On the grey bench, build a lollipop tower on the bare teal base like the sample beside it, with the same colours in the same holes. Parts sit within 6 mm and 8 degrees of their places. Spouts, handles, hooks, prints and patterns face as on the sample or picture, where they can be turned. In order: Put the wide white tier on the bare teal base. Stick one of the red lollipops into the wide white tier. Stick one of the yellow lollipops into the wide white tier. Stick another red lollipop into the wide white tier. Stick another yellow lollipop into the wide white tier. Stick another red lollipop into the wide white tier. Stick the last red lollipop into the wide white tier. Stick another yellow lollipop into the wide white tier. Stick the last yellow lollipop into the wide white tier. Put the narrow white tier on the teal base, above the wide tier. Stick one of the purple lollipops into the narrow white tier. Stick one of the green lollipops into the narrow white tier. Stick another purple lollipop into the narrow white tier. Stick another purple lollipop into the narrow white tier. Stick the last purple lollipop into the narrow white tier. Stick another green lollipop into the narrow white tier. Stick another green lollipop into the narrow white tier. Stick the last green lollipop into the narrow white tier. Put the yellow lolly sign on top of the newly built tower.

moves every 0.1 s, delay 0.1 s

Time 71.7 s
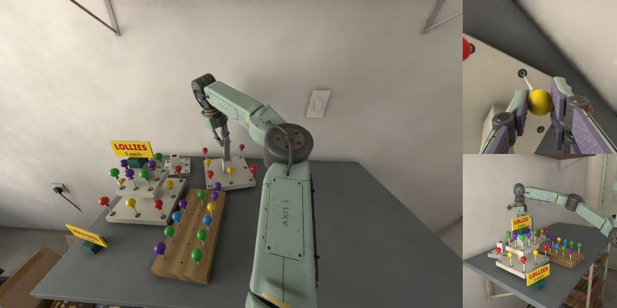C533 R488584405522596520571471564022e528547322

R500513501
R501516501
R500514501
R500513500
R500512500
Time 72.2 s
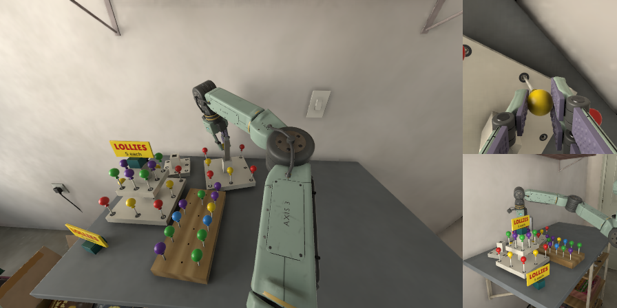C533 R488590405522596520571471563022e529549323

R500509500
R500504500500500500512
hold
hold
hold
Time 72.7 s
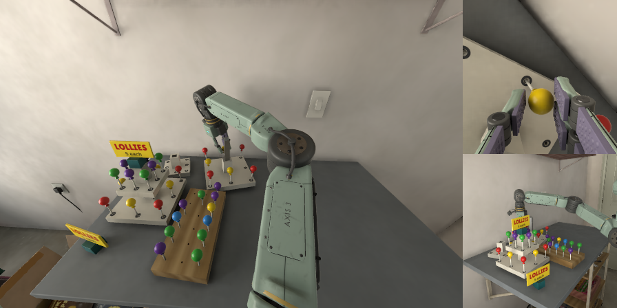C533 R488593405522596520571471564032e530550323

hold
hold
hold
R497486497
R493471493
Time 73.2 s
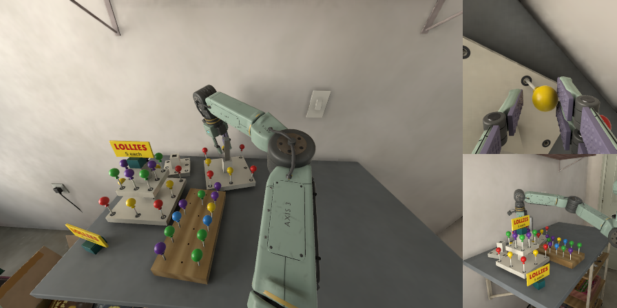C533 R488593405522596520571471564034e530550323

R485457488500501501500
R479455484499502502500
R473466480499504503500
R471480475499506503500
R480495465498508504500
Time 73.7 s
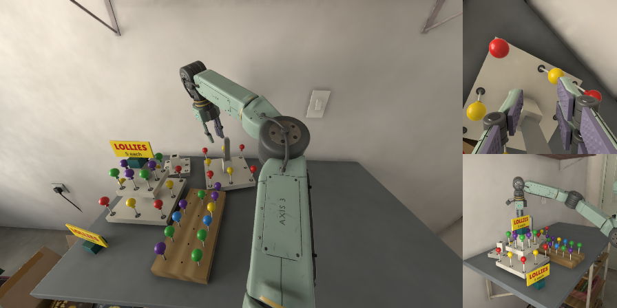C533 R479574397519596518575473561034e524542321

R493504455498509505500
R502509447497510506500
R505509443497511507500
R507510440496511507500
R508510440496511506500e540502480
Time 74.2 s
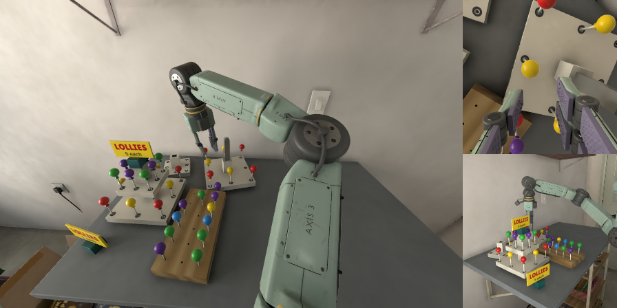C533 R476576373513598513586482548034e537539315

R508510440495511506500e537504480
R508509441495511506500e534503479
R508510441495512506500
R508510442495511505500
R507511448495510505500
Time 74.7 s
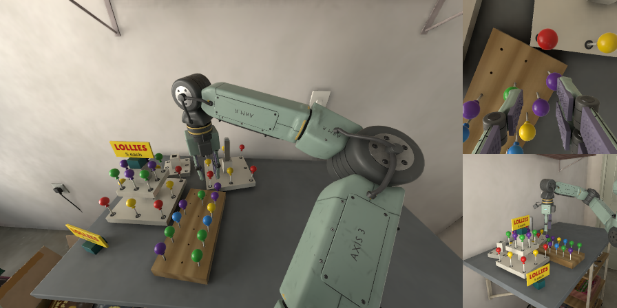C533 R480581343505600505595494531034e556540303

R506512454495509504500
R505513469496506503500
R503513482498503502500
R501509493
hold
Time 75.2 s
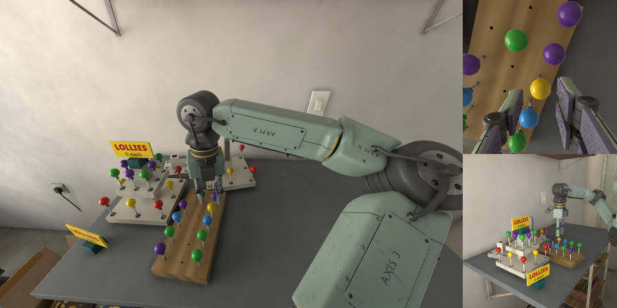C533 R482587325500600501598500521034e566542295

R500501500499500500500
hold
R500502500
R500509500
R501517501e503510504
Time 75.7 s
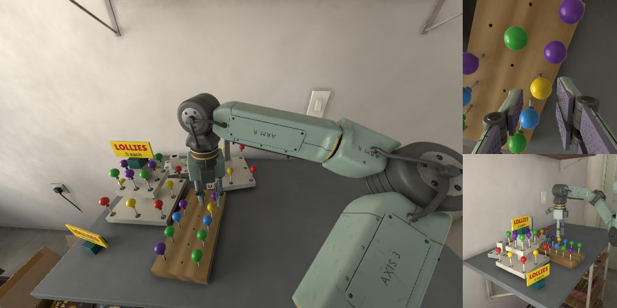C533 R482588325500600500598500520034e566542295

R501521501e504519509
R501519500e503525513
R500512500e502518510
hold
hold
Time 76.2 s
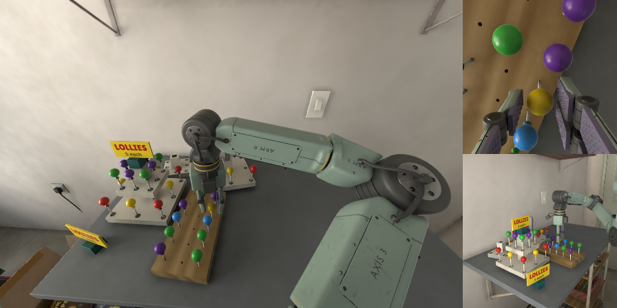C533 R482596325500600500598500521034e568551299

R500500500500500500485
hold
hold
hold
hold
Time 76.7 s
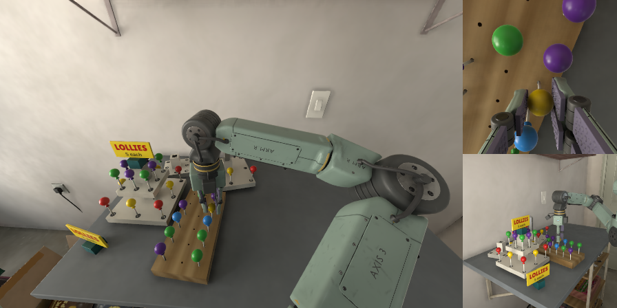C533 R483596326500600500598500521023e568551299

hold
R500500500500500500495
hold
hold
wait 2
R500487500
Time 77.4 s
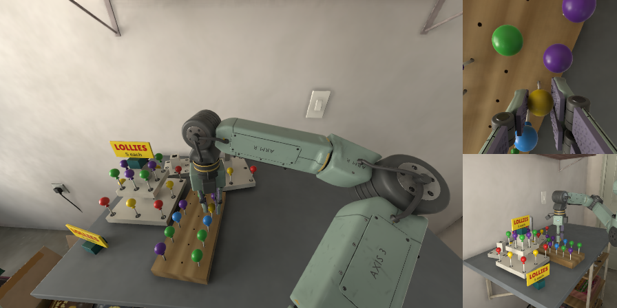C533 R483596326500600500598500521022e568551299

R500475500
R500467500
R503467502
R512473511
R523483521
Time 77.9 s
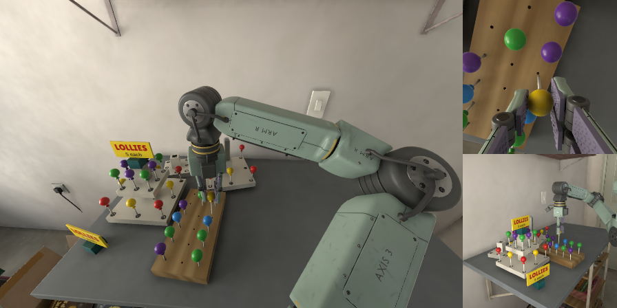C533 R483583326500600500598500521022e566546297

R532492531
R535498538
R533500542e504513503
R529501545
R525501548
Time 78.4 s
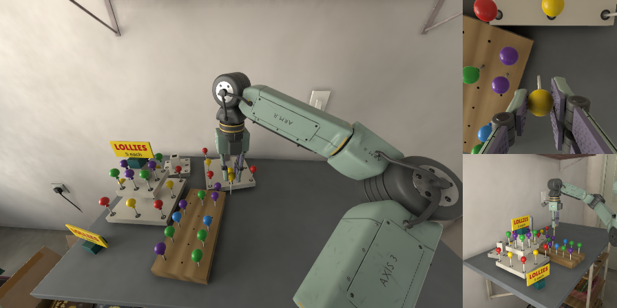C533 R499579344499600499598501521022e569549296

R521500550
R518500551
R515500551
R514501552
R513501552
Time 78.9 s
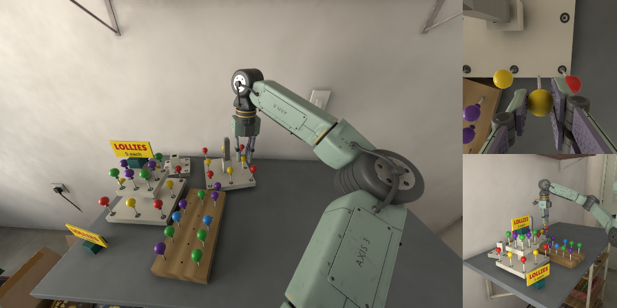C533 R509579369499600499598501520022e564551303

R511503546
R508505539
R505508526
R502510514
R500507505
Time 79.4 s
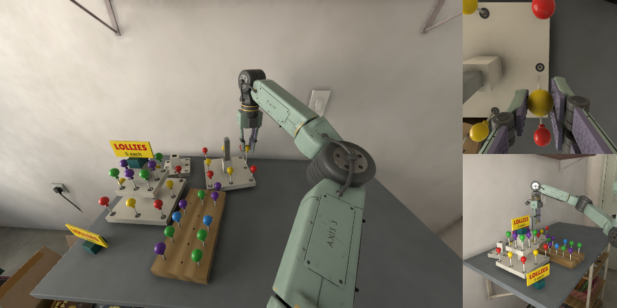C533 R514582388500600499598501520022e553552313

R500503502
hold
R500500500
R499501500
R500507500
R500514501
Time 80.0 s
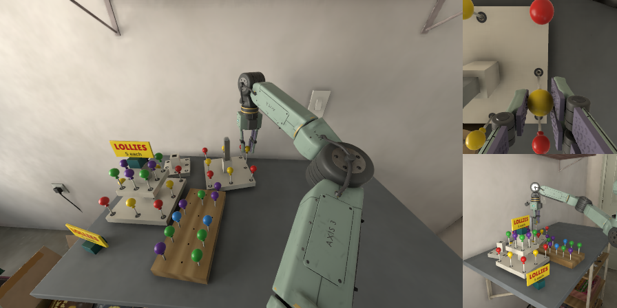C533 R514584389500600500598500521022e553553313

R500517501
R500516500
R500514500
R500512500
R500509500e502497498
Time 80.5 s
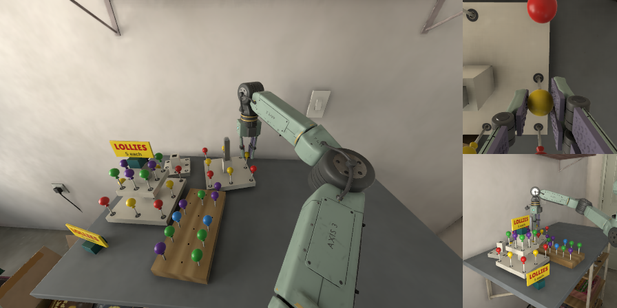C533 R514591389500600500598500521022e555557313

R500505500500500500511e501493497
hold
hold
hold
hold
